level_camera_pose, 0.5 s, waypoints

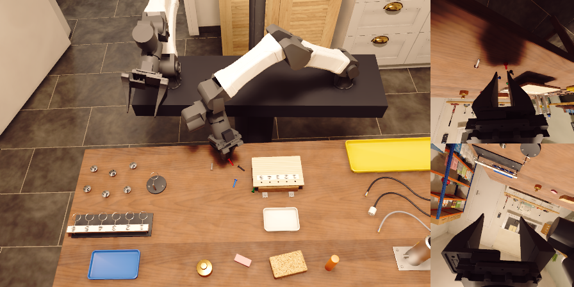R -268 788 638, -15 31 -94, 96 26 -7, 75. L -36 973 591, 26 84 -48, 85 3 52, 20. Camera 1008, -6 83 55, 100 7 0
R433697409485531406596526493075 L491743398526584452585503552020

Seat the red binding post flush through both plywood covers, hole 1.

L490744398529582452582504557020
